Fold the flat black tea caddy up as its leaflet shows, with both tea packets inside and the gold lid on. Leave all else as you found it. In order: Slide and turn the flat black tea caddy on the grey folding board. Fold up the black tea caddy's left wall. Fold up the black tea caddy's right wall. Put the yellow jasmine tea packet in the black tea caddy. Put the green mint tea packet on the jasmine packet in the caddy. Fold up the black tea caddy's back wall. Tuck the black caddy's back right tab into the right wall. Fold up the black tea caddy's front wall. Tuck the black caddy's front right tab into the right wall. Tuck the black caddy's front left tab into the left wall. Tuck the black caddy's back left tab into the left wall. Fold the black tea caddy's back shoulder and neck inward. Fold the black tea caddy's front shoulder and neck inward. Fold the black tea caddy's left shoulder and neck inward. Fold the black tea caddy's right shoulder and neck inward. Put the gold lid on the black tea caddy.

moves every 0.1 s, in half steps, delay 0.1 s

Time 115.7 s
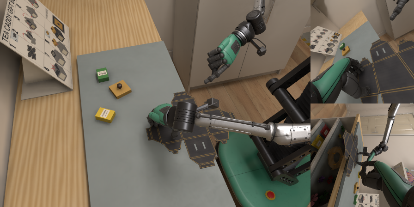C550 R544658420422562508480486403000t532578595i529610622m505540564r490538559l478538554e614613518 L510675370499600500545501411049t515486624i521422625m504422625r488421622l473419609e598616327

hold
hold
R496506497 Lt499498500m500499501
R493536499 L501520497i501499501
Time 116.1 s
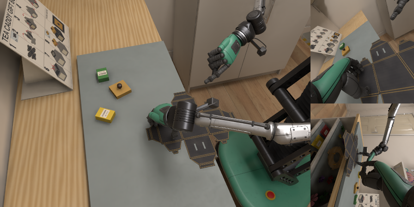C550 R544658420422562508480486403000t532578595i529610622m505540564r490538559l478538554e614613518 L510675370499600500545501411049t515486624i521422625m504422625r488421622l473419609e598616327

R488570499500498500500 L501522497
R487592500 Lt499497500
R483592497
R478576495 Lt498496500m499498501
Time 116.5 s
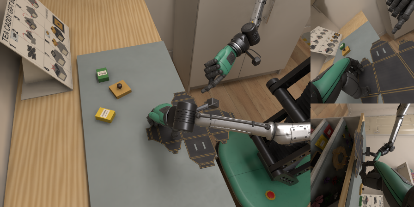C550 R542674419422562507480486403000t532578595i529610622m505540564r490538559l478538554e619622512 L510675370499600501545501411049t516486624i521423626m504422625r488421622l473419609e598616327

R471556492 L504522498
R463530489 Li500498500
R461510488500500500500
R469486491 Lt498495500m500498500
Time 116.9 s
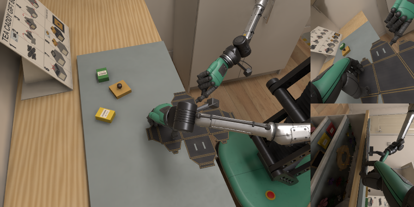C550 R536681417422562507480486403000t532578595i529610622m505540564r490538559l478538554e617627507 L510675370499600501545501411049t515486624i521422625m504422625r488421622l473419609e598616327

R479474493497500499500
R476466487481502498500i500501499 Li500498500m500497500
R468468480466506494500
R471470467457506485500 Lt498495500m500498501
